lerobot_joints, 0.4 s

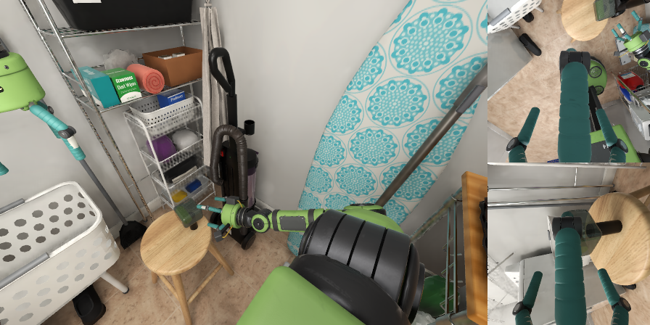R joints -15 53 -20 98 79 9 27, 496 -325 613, 92 25 -29, -11 -56 -82, 102. L joints 124 -18 -112 23 -48 108 -139, 517 -60 1023, 0 0 -100, 0 -100 0, 102. Torso joints 545. Camera 104 -66 1224, 49 -59 -64, -77 -64 0
{"right_j1.pos": -14.6, "right_j2.pos": 53.5, "right_j3.pos": -20.4, "right_j4.pos": 98.3, "right_j5.pos": 79.1, "right_j6.pos": 9.5, "right_j7.pos": 27.0, "right_grip.pos": 100, "left_j1.pos": 123.8, "left_j2.pos": -17.9, "left_j3.pos": -111.9, "left_j4.pos": 23.1, "left_j5.pos": -48.0, "left_j6.pos": 107.6, "left_j7.pos": -138.7, "left_grip.pos": 100, "t1.pos": 545.0}

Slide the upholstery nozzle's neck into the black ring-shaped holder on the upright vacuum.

{"right_j1.pos": -11.7, "right_j2.pos": 32.4, "right_j3.pos": -25.4, "right_j4.pos": 84.2, "right_j5.pos": 70.3, "right_j6.pos": 31.7, "right_j7.pos": 27.4, "right_grip.pos": 100, "left_j1.pos": 123.8, "left_j2.pos": -17.8, "left_j3.pos": -111.9, "left_j4.pos": 23.3, "left_j5.pos": -48.0, "left_j6.pos": 107.5, "left_j7.pos": -138.7, "left_grip.pos": 100, "t1.pos": 545.5}
